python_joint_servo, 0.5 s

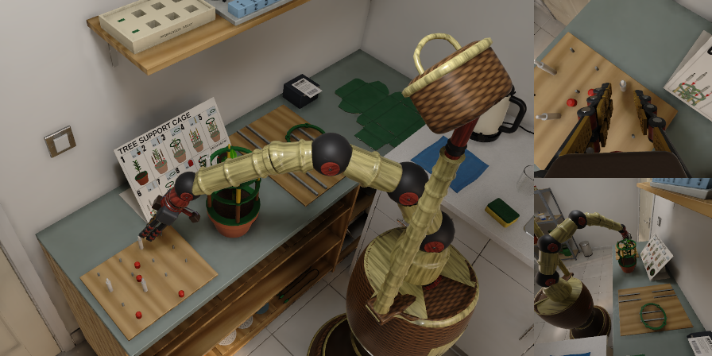R joints -53 33 27 63 -2 27 3, 552 677 125, 32 39 -86, 77 -63 0, 32. Torso joints 175. Camera -411 935 1463, 54 -39 -75, -53 -85 6
arm.servo_j([-0.919, 0.570, 0.465, 1.095, -0.033, 0.473, 0.060])
arm.gripper.move(0.032)
torso.move(0.175)

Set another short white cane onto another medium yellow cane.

arm.servo_j([-0.917, 0.689, 0.445, 1.004, -0.032, 0.465, 0.058])
